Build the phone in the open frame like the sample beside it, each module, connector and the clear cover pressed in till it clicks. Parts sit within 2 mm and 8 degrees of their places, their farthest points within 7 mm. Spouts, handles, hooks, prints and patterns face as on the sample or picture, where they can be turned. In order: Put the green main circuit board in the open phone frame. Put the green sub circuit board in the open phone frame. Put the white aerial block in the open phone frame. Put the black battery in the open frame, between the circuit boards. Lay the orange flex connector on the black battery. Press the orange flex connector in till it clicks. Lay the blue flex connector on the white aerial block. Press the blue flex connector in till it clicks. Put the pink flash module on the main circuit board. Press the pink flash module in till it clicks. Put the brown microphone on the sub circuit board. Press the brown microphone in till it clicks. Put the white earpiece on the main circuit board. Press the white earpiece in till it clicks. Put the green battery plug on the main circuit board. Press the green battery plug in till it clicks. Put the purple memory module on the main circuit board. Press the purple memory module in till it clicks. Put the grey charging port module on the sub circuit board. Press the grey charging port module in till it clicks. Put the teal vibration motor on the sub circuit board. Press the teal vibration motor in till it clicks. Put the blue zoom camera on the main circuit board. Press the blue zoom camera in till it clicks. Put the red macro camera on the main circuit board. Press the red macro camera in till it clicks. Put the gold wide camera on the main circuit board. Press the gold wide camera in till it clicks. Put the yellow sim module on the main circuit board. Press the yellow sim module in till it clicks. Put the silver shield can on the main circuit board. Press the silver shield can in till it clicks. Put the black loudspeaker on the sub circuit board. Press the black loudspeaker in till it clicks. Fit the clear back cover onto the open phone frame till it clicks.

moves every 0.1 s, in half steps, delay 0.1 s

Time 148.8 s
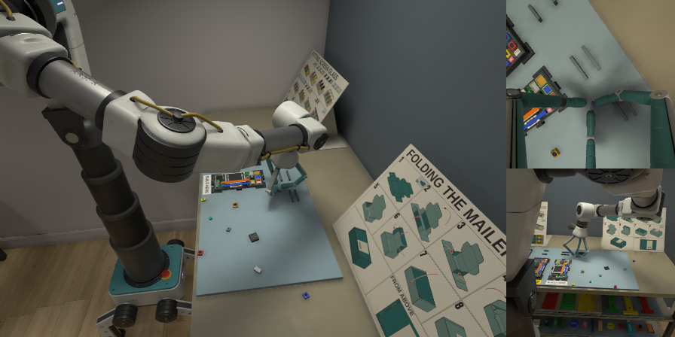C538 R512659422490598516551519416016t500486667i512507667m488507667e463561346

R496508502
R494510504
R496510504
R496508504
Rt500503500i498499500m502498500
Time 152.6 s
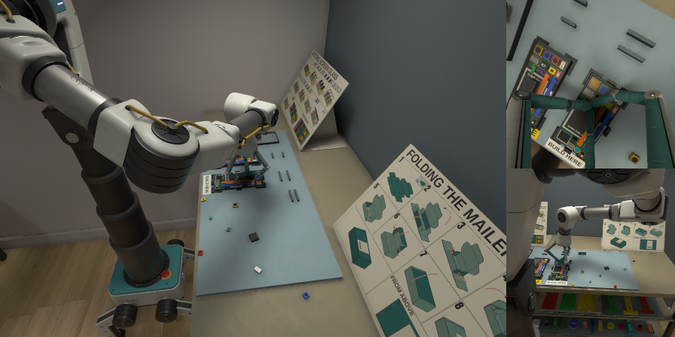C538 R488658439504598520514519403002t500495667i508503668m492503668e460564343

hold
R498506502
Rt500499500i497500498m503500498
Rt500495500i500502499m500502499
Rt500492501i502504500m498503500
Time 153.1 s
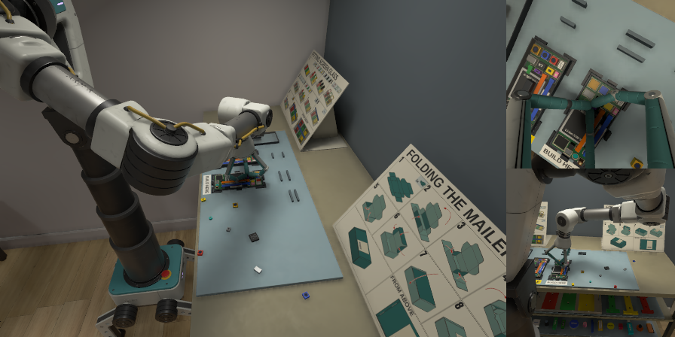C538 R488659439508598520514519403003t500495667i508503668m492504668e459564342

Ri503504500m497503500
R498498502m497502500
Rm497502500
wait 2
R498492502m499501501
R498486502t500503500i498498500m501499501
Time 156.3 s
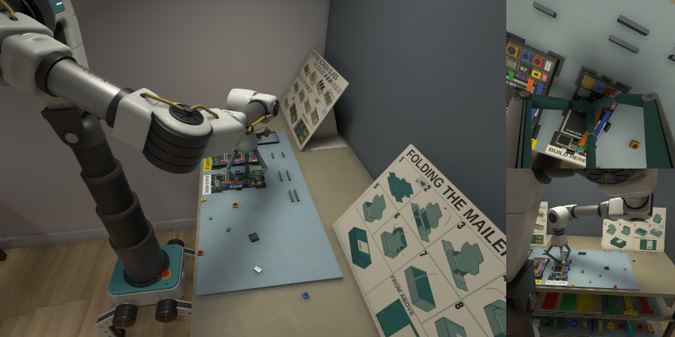C538 R488660436500600501502501400000t500498665i503504666m494504666e465564354

hold
R498528496
hold
hold
R498506496
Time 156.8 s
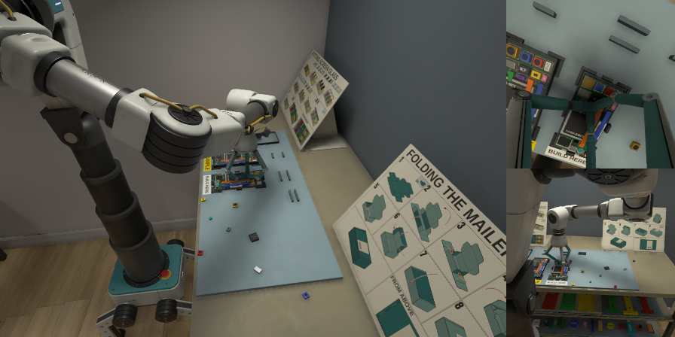C538 R488660436501600501502501400000t500498664i503504665m494504665e464564354

R496486494498498502500i483488490
R495474484498492502500i483488489
R490468469498480502500
R482470443500464500500t500508494i490492492m513493492
R474480418500446500500t500495499i503499498m500500498
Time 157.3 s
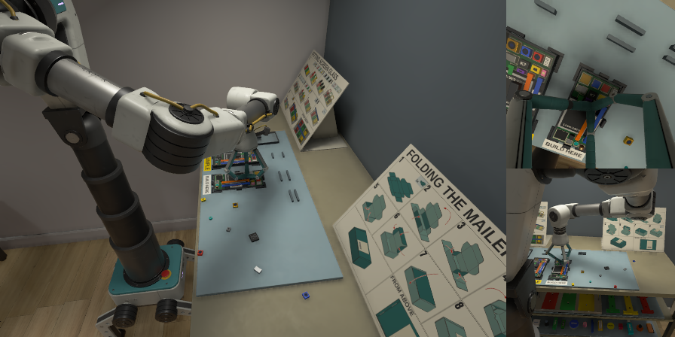C538 R487657434500600500508500400000t500497666i503504666m494503667e465562352

R470490392500430500500t500486502i512505501m491505501
R467494374500418502500t500486502i512506501m490506501
R464496364500412502500
R462498360500408502500
R462498360500408500500
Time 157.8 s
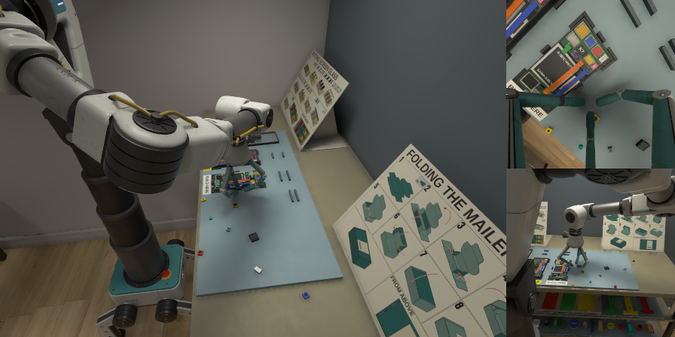C538 R482656412500600500553500415022t500482667i515509667m485509667e459556333

R462498362498408500500
R467498374498416500500
R470500392498426500500
R476508420500442502500
R482516443500460502500
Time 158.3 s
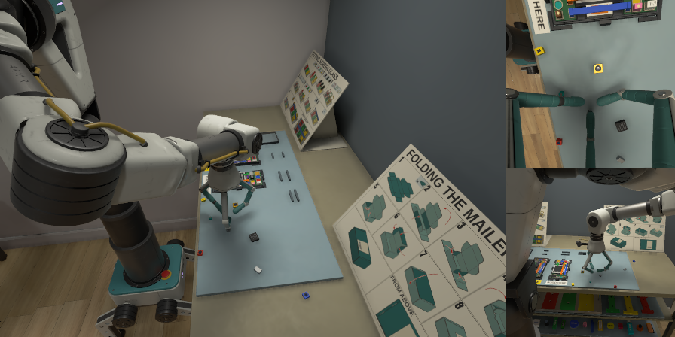C538 R476656387501600500590499457023t500482667i516509667m485509667e446548313

R490516469500476500500
hold
hold
hold
hold
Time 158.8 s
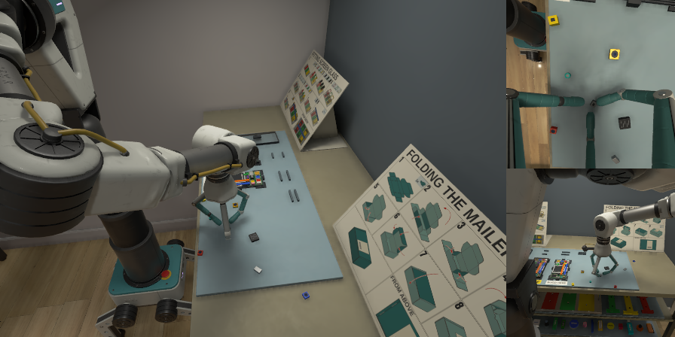C538 R474659381500600500595500470023t500482667i516509667m485509667e442546308

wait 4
R496504502
R496512500
R496516500
R498516500
R498510502
R498506502
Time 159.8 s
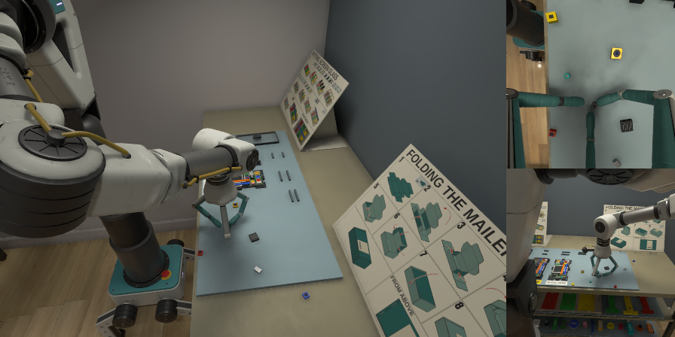C538 R474661381500600500595500470023t500482667i516509667m485509667e442547309

hold
hold
Rt500503500i498499500m502499500
Rt500505500i496498500m504498500
Rm504498500
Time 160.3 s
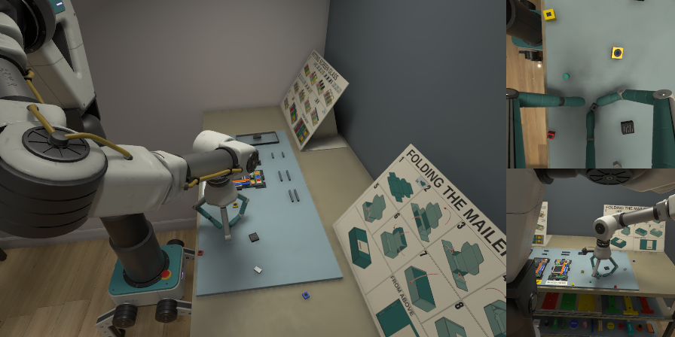C538 R474662381500600500595500470021t500483667i515509667m485508667e442548309

Rt500505500i496497500m504498500
Rt500501500i500499500m501500500
Rt500502499i498498499m503498499
hold
Rt500502499i497499499
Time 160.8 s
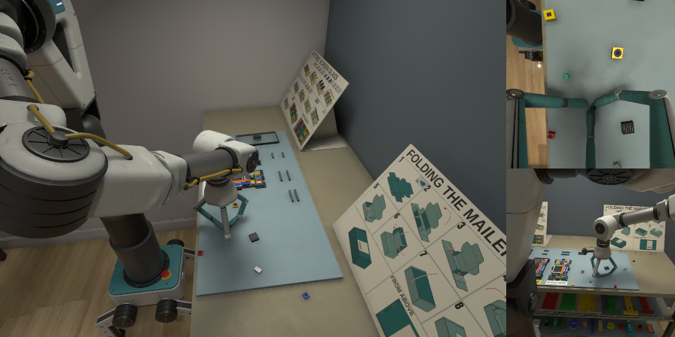C538 R474662381500600500595500470012t500488667i512506667m489506667e442548309

hold
hold
hold
R498494502
R498488502
R498478502
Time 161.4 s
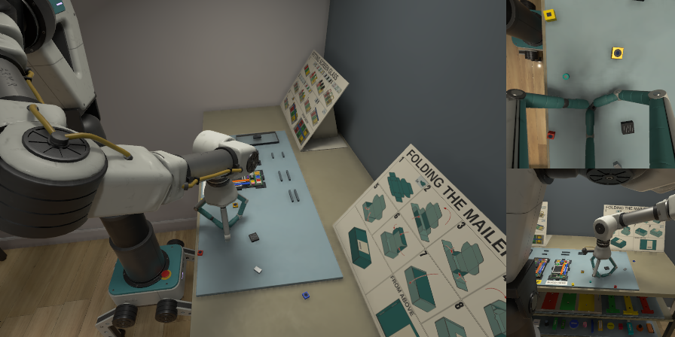C538 R474662381500600500595500470010t500490666i512506667m489505667e442548309

R496470504e500482494
R495468514500496500500
R490472529500494500500
R484480553500488502500
R478488578498482502500
